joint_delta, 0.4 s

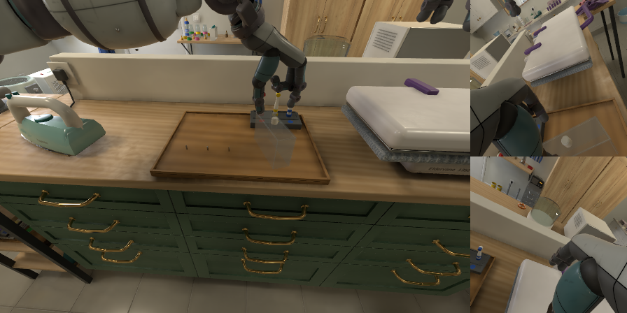R joints 149 48 -75 104 -98 97 -126, 730 -185 321, 0 0 -100, 100 0 0, 119, tips 21 -14 152, 30 130 154, 6 130 155. L joints 145 49 -92 112 97 -60 14, 700 66 145, 2 -1 -100, -61 79 -2, 41, tips 21 -16 153, 21 -100 155, 9 -55 93. Torso joints 283. Camera 257 27 341, 73 24 -64, 31 -95 0

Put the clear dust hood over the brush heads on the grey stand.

R500500499501500500500500 L495511500515516500484499t500500500i500500500m500500499
